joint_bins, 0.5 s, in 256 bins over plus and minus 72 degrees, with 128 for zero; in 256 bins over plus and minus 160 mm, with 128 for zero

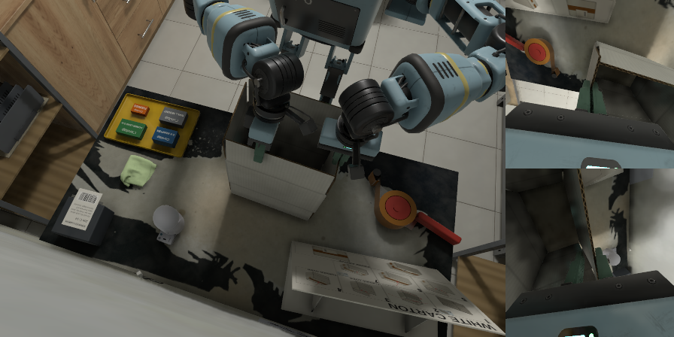R joints 122 -7 -88 54 81 -89 -37, 608 65 1070, 29 -2 -96, 95 14 28, 22. L joints 130 38 -100 86 104 -93 55, 548 231 1067, -2 1 -100, 15 -99 -1, 2. Torso joints 442. Base. Camera 901 201 1727, -35 -19 -92, -43 90 -2

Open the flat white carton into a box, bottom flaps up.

130 136 123 143 115 147 139 50 129 128 128 128 128 128 128 0 127 128 128 128
